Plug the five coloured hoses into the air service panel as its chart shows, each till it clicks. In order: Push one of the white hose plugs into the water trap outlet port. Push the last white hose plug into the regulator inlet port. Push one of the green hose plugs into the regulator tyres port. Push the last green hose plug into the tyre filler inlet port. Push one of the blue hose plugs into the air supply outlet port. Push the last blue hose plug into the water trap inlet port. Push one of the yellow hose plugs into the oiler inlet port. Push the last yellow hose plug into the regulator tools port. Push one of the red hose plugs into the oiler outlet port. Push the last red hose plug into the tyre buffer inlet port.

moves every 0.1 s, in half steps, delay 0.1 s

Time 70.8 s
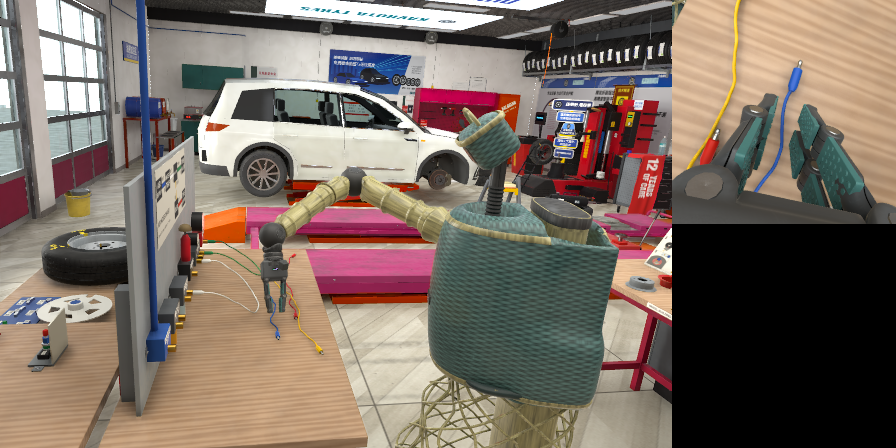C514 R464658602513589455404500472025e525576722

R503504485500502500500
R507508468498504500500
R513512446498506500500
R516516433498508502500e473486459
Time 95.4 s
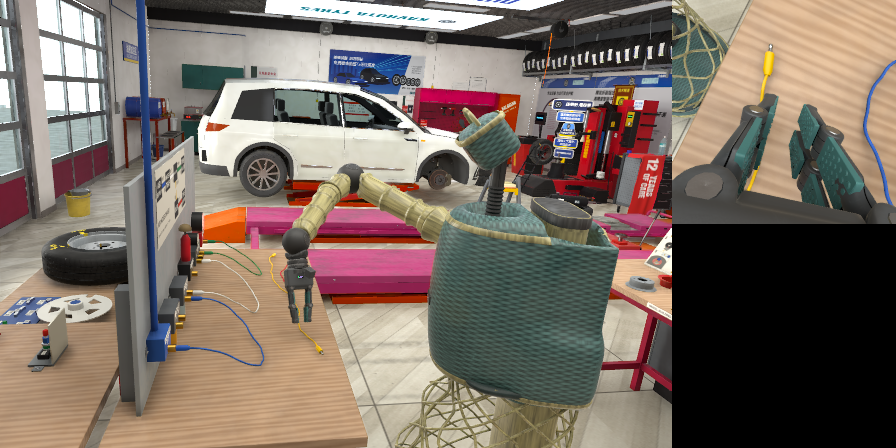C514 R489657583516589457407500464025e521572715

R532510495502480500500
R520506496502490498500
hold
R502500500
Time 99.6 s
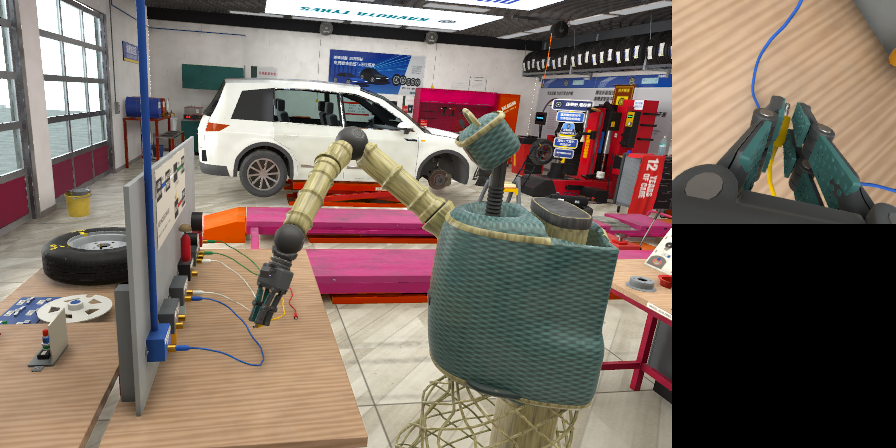C514 R457644554470589466427501568012e519531667

R444486486500538502500
R446486487500538502500
R446486487500538500500
R444490488500540500500
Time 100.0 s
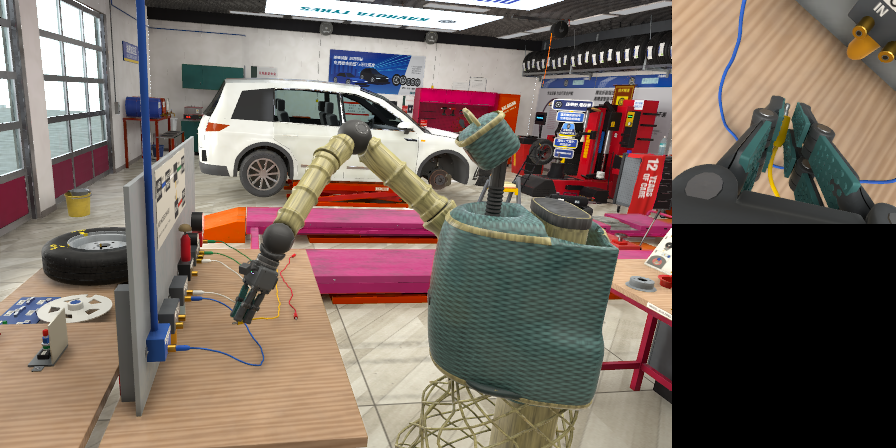C514 R445641551461589476449501586012e519526652

R442498488500540502500
R444506490500536502500
R447510491500534502500
R458512495498526502500
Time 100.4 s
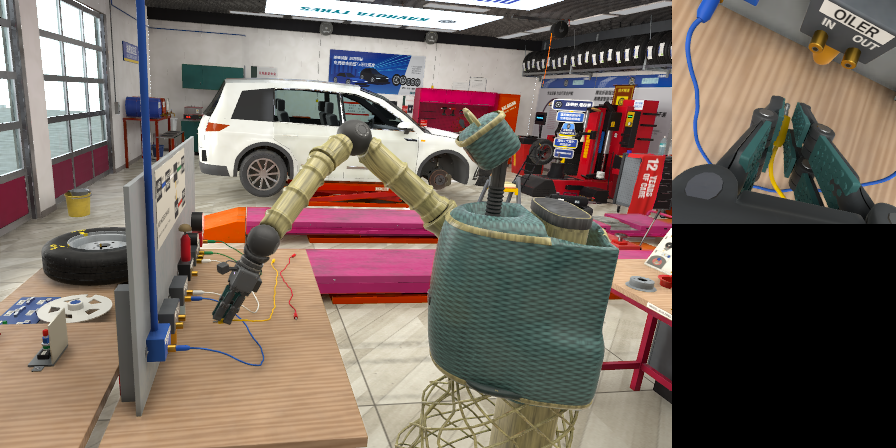C514 R432642549456589487474501597012e518527638

R474508495498516502500
R489504498500508500500
hold
R500500500
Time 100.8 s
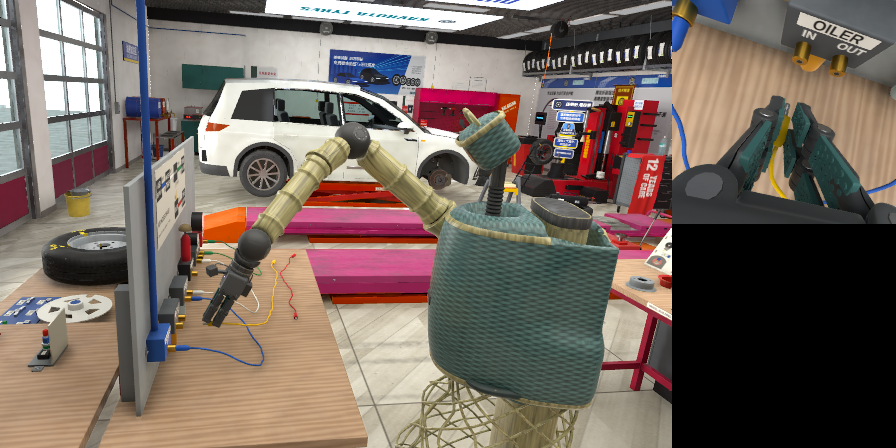C514 R429644548455589491482501598012e517528634

hold
hold
hold
R485500497
R468502495500502500500e488516490
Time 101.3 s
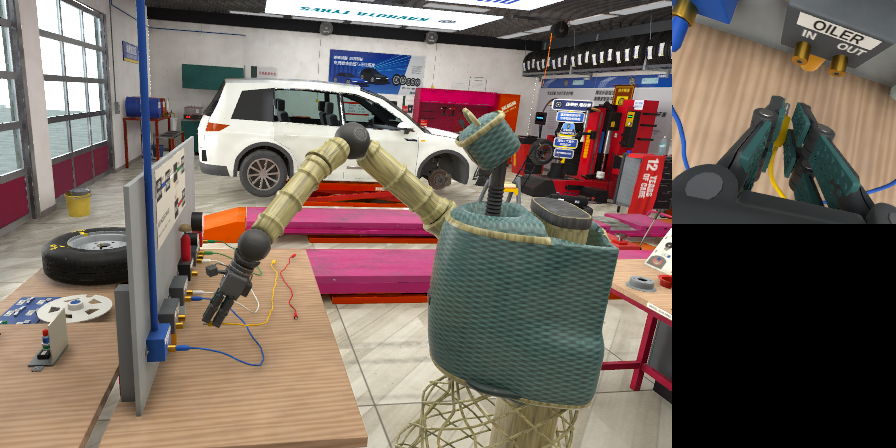C514 R428644548455589491482501598012e516529634

R455504491
R451502490
R457500493
R471500496
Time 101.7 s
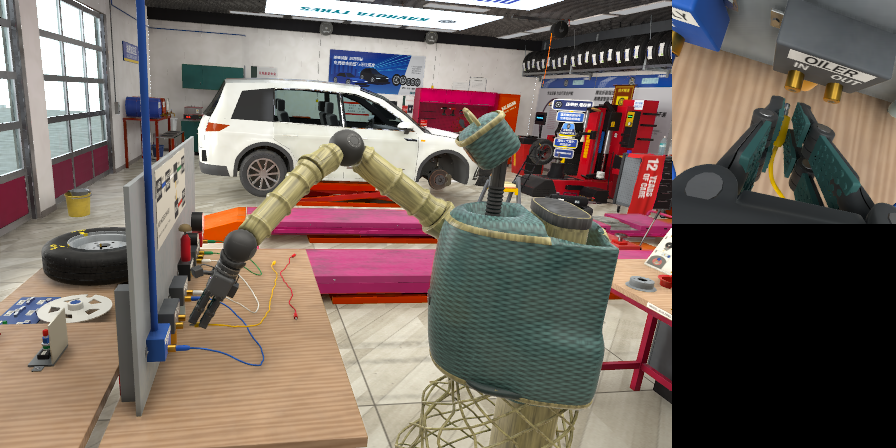C514 R418644546456589491483502599012e512535633

R481500498
R487498497
hold
hold
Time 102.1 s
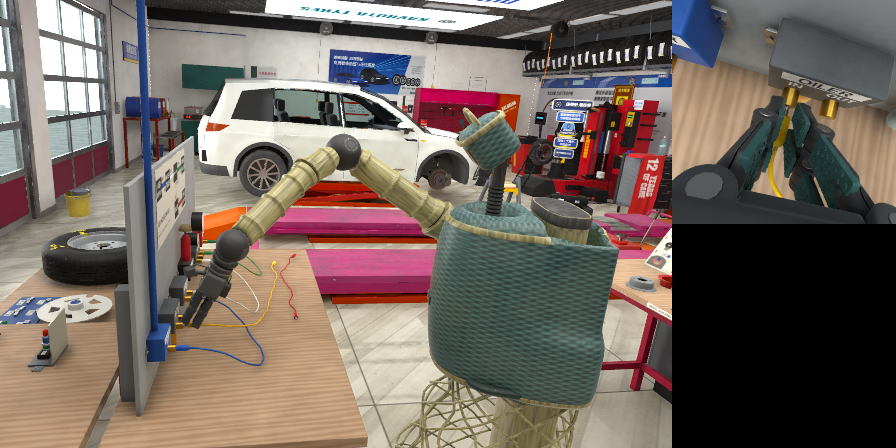C514 R415644546456589491483501599012e510537632

hold
R492500500
R485500499499500504500
R481500498499500506500
R481500498499500506500
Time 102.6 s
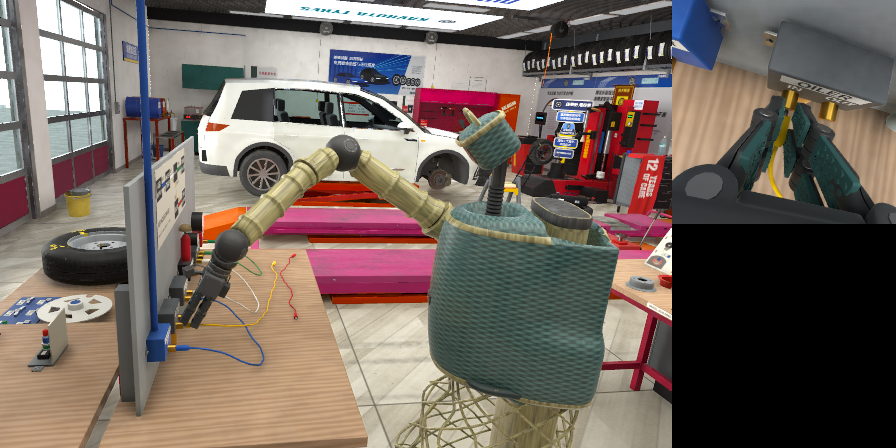C514 R414644546455589491483502599012e510538632

R477500499
R475500499497500507500
hold
R482498500
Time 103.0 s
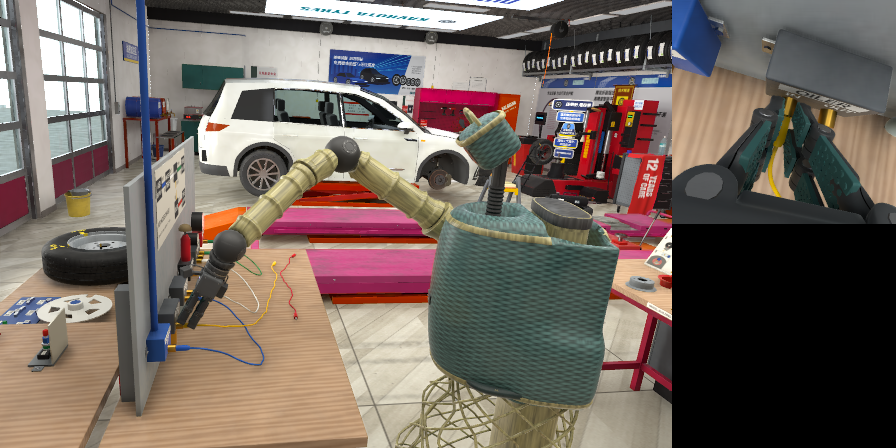C514 R413644546455589490483502598012e509539632

hold
hold
R488498501501502504500
R494498499
R500498500500500502500
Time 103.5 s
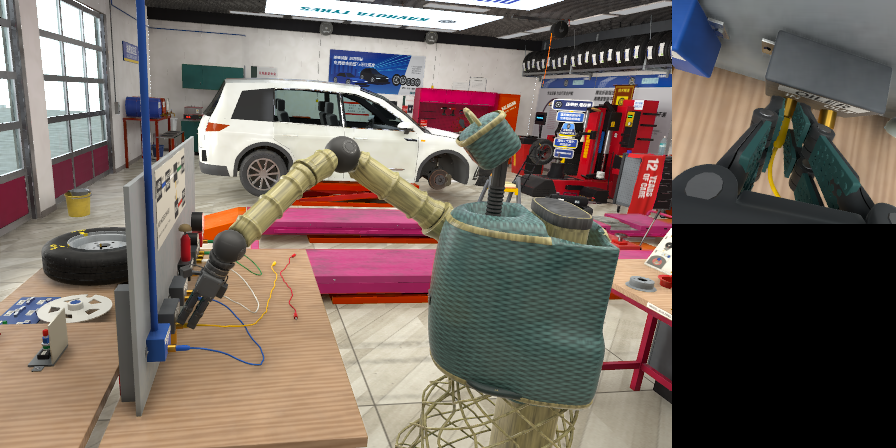C514 R413644546455589491483502599012e510539631

R504498501500500500500
hold
hold
R502498500500500500500
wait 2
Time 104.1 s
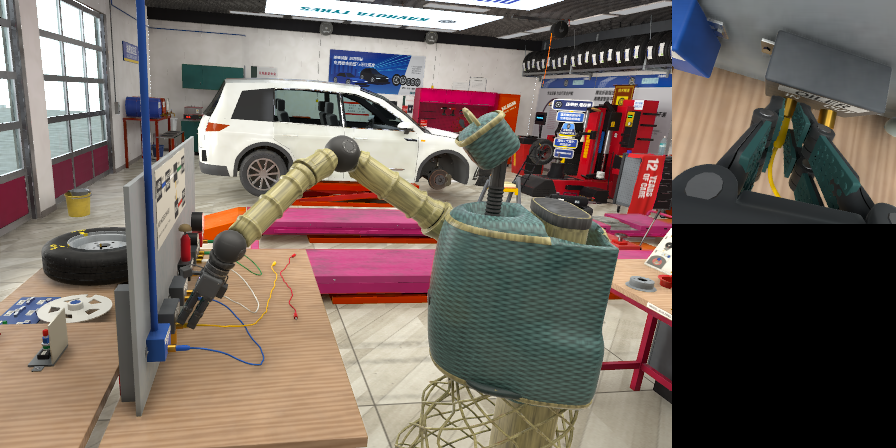C514 R413644546454589491483502599012e510538632

hold
R500498500
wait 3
R502500500500500500513
hold
hold
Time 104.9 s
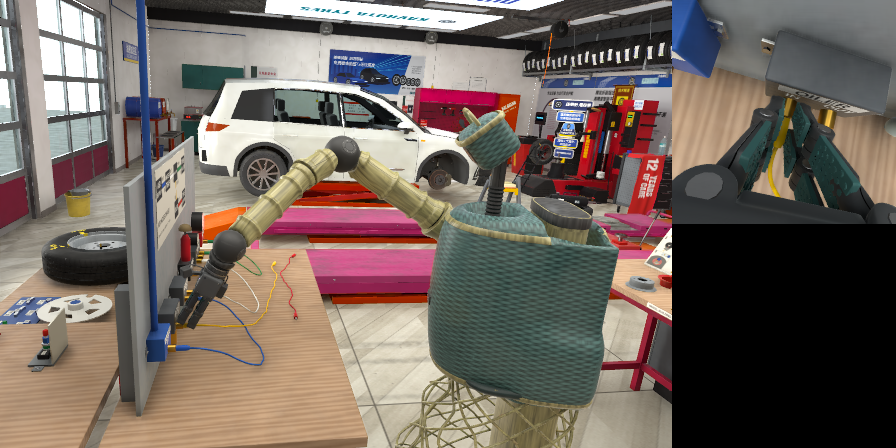C514 R413644546455589491483502599019e510539632

hold
R502496502
R517482502500502500500
R534470507500506498500
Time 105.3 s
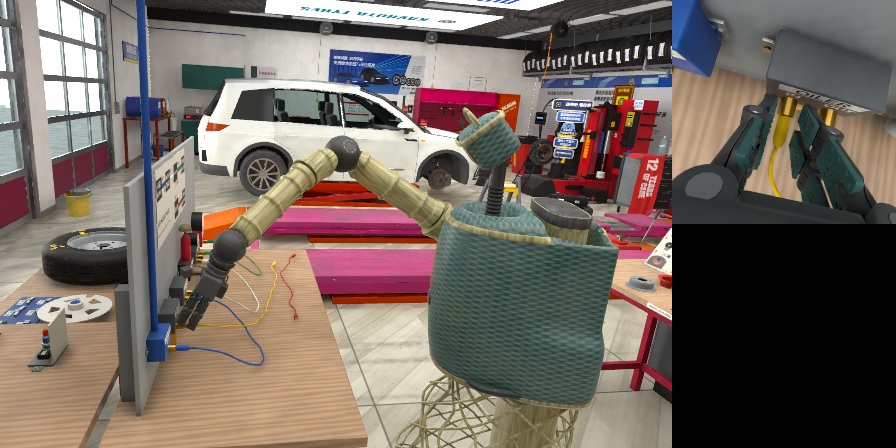C514 R413644546455589491483502599025e511537632

R561464515500516500500
R578470530500526500500
R576478555502532500500
R559488581502534500500e556436502
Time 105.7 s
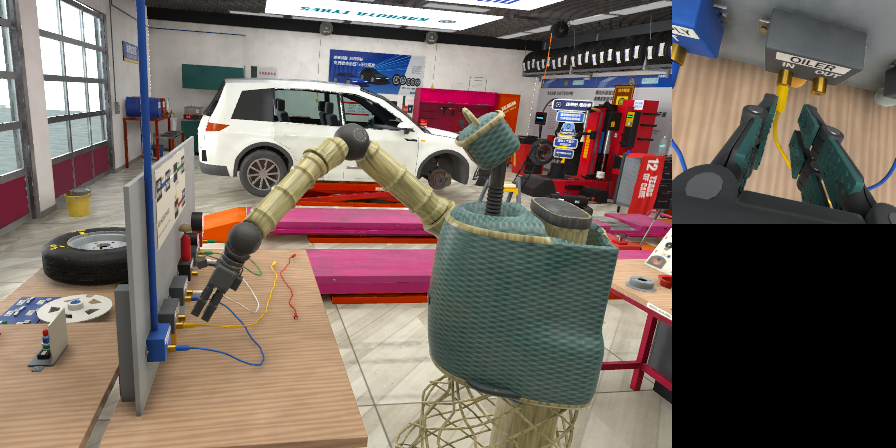C514 R427637551454589497497502600025e521523632

R534500601500534500500e544452513
R518506609500532500500e530468524
R510506610500532498500e521478530
R508506611502532498500
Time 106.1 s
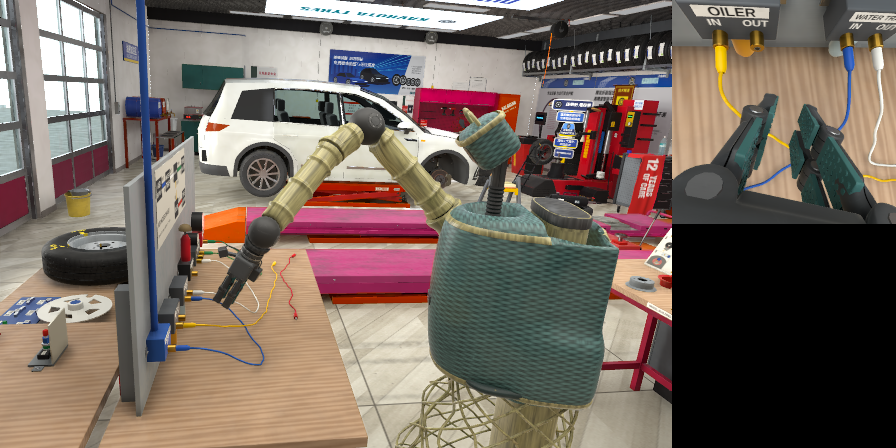C514 R433637572454588508521502598025e529514636

R510508610502530500500
R510506608502530500500
R510508610502530500500
R508506611500530500500
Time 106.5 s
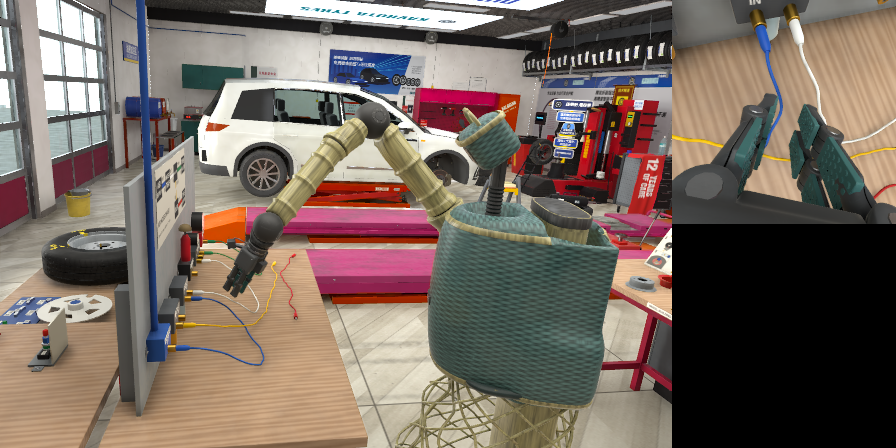C514 R435639596458589519542501591025e533511643

R510506608500530500500e515488523
R510506608502530500500e513490522
R511508608502530500500e509494525
R510508608502530500500e508496529
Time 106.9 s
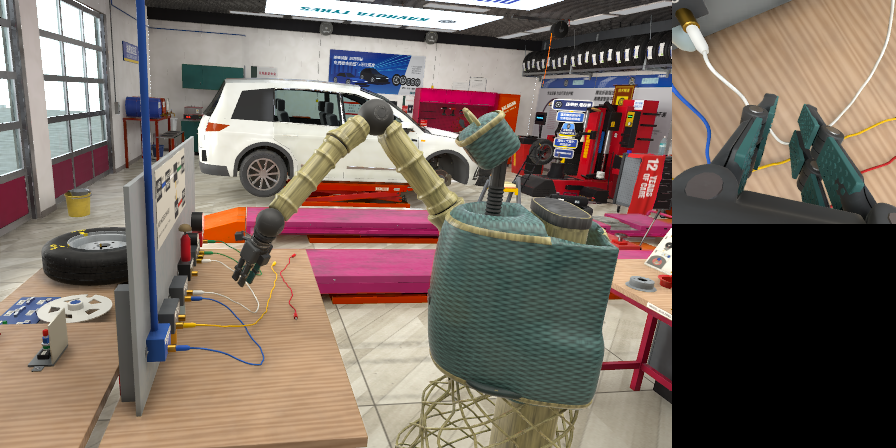C514 R437641619463589528561501579025e536509650

R510506608502530500500
R510506608502530500500
R509506607502530500500
R509506607502530502500
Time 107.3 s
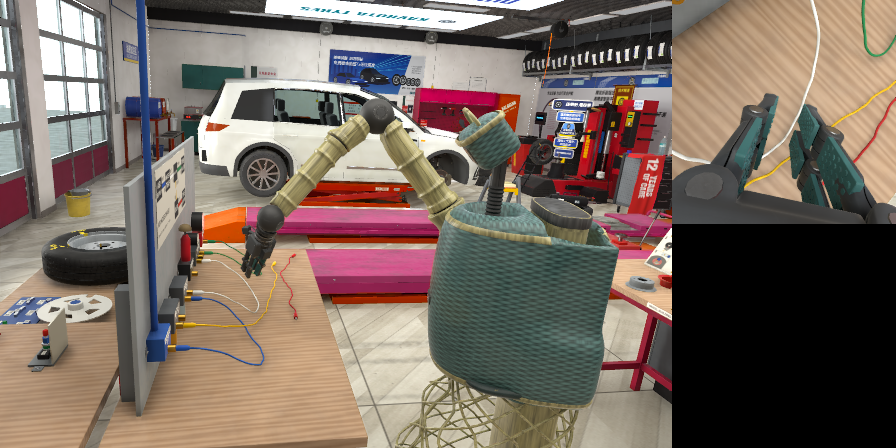C514 R438642643470589536577501564025e537509658

R509506607502530502500
R511506606502528500500
R511506608500528500500
R510506608500530500500e499510535
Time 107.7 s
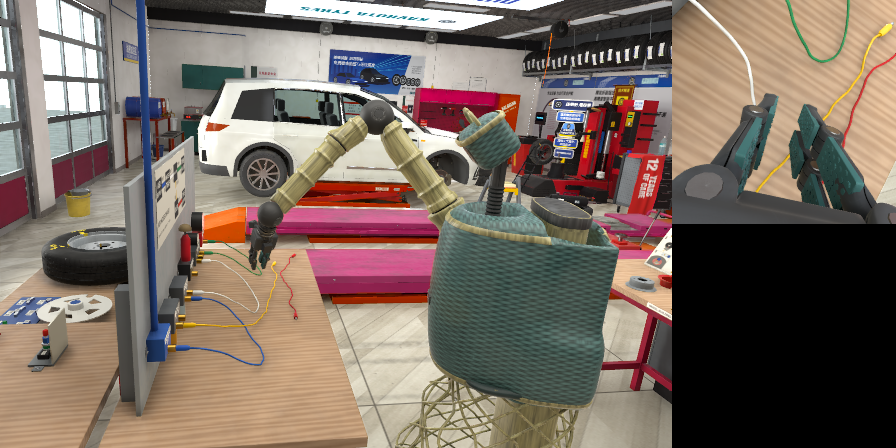C514 R440644666478588542589500545025e538511667

R509506607502530500500
R509508605502530500500
R511512608502530500500
R511516608502530500500
